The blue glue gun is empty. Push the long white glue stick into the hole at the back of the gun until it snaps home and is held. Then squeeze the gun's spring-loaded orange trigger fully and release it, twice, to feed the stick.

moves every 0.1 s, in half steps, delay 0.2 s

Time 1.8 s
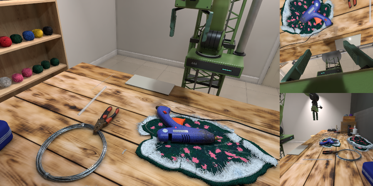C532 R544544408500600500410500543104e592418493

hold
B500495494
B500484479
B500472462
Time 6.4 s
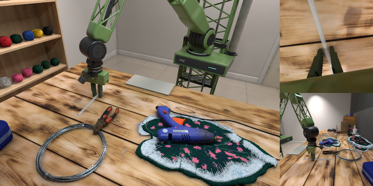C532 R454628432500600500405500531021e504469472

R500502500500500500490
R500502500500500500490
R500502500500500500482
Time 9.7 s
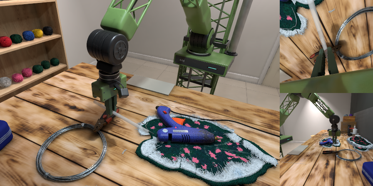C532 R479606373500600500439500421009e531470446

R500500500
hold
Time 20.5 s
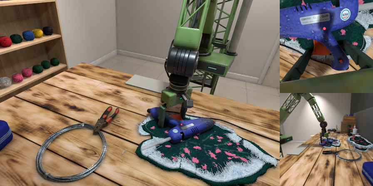C532 R537620386500600500416500446104e560458441

R506500502500500500460
R504500502500500500460
R502500500500500500467
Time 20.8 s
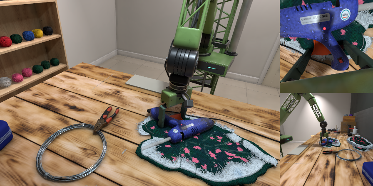C532 R537620386500600500416500446100e561458441

hold
R500498500
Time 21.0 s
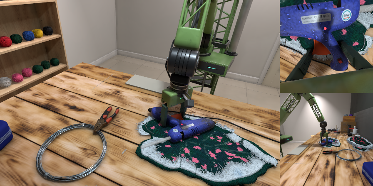C532 R537621386500600500416500446081e561458441

hold
hold
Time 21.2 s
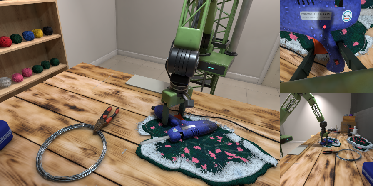C532 R538621386500600500416500446073e561458441

hold
hold
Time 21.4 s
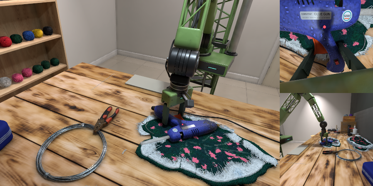C532 R537621386500600500416500446073e561458441

hold
hold
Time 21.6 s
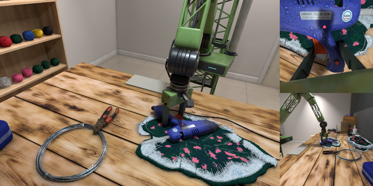C532 R537621386500600500416500446073e561458441

hold
R498498498500500500527
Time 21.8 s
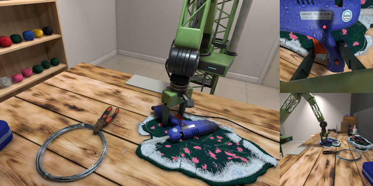C532 R537621386500600500416500446073e561458441

R496498496
R496498498
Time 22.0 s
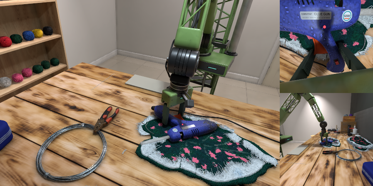C532 R537621386500600500416500446075e561458441

hold
hold
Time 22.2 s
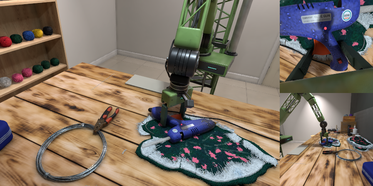C532 R537620386500600500416500446097e561458441

hold
hold
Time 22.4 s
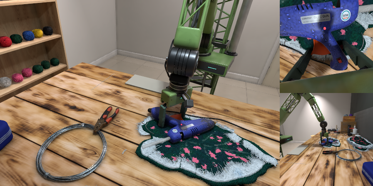C532 R537620386500600500416500446100e561458441

hold
hold
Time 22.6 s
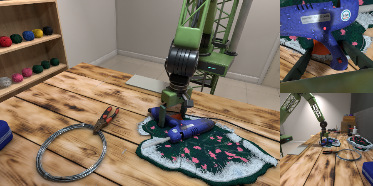C532 R537620386500600500416500446100e561458441

hold
R500502500
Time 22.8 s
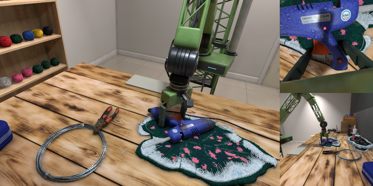C532 R537620386500600500416500446100e561458441

hold
hold
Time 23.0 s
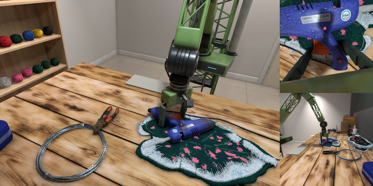C532 R537620386500600500416500446100e561458441

hold
R502500502500500500461
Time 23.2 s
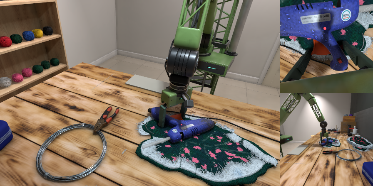C532 R537620386500600500416500446100e561459441

R504500502
R504500502
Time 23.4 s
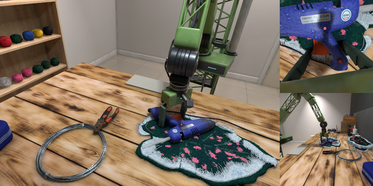C532 R537620386500600500416500446100e561458441

hold
hold
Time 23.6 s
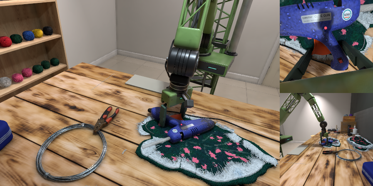C532 R537620386500600500416500446087e561458441

hold
hold
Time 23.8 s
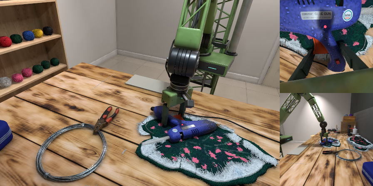C532 R537621386500600500416500446073e561458441

hold
R498498498498500500531
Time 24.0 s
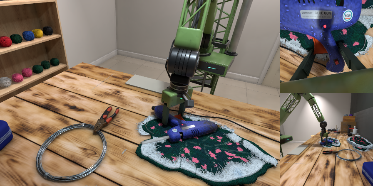C532 R537621386500600500416500446073e561458441

R496498496
R496498498
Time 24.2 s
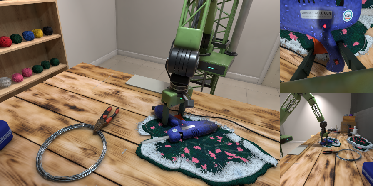C532 R537621386500600500416500446073e561458441

hold
hold
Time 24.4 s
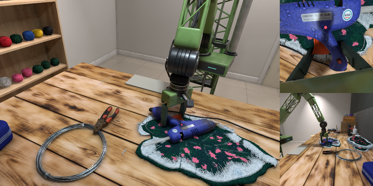C532 R537620386500600500416500446095e560458441

hold
hold
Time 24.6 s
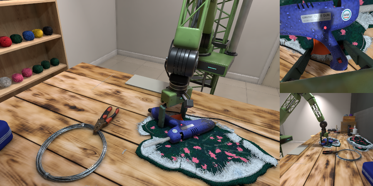C532 R537620386500600500416500446104e560458441

hold
R500474500
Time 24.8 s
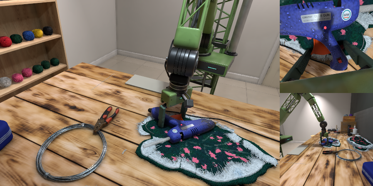C532 R537620386500600500416500446104e560458441

R500444500
R500416500
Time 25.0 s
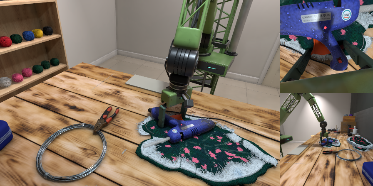C532 R537620386500600500416500446104e561457442

R500406500
R500404502
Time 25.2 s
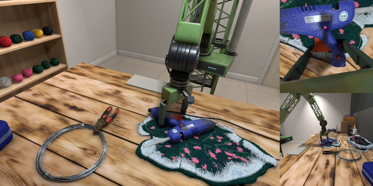C532 R537612386500600499416500446104e563452447

R500410500
R500432498
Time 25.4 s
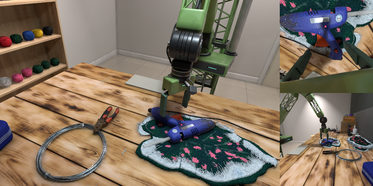C532 R537602386500600499416500446104e566446453

R500452500
R500476500
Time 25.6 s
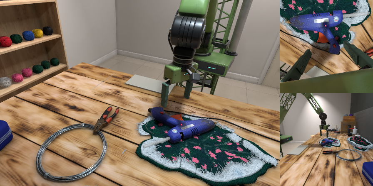C532 R537593386500600499416499446104e567442458

R500492500
hold
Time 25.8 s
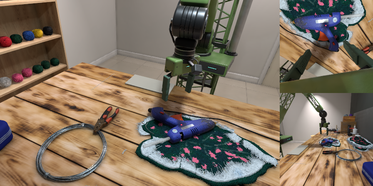C532 R537588386500600499416500446104e568441460

hold
hold
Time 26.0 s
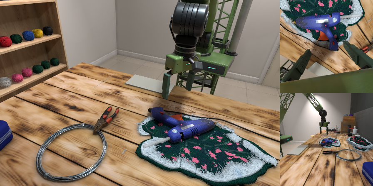C532 R537588386500600500416500446104e568441459

hold
R500500500
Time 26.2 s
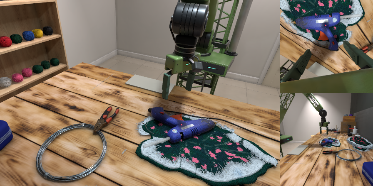C532 R537588386500600500416500446104e568441459

hold
hold
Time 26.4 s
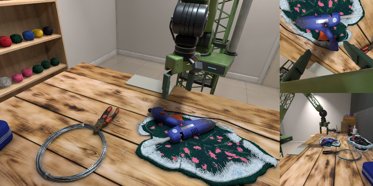C532 R537588386500600500416500446104e568441459

hold
hold
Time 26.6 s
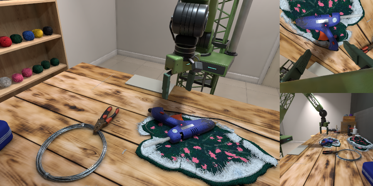C532 R537588386500600500416500446104e568441459

hold
hold
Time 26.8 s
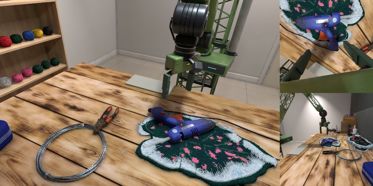C532 R537588386500600500416500446104e568441459

hold
hold
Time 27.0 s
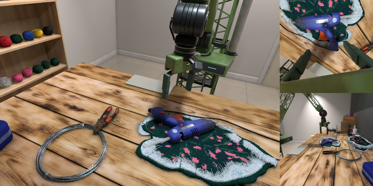C532 R537588386500600500416500446104e568441459

hold
hold
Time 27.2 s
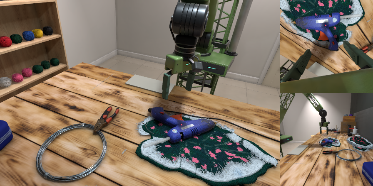C532 R537588386500600500416500446104e568441459

hold
hold
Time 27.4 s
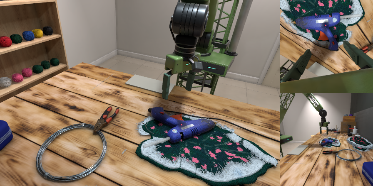C532 R537588386500600500416500446104e568441459

done
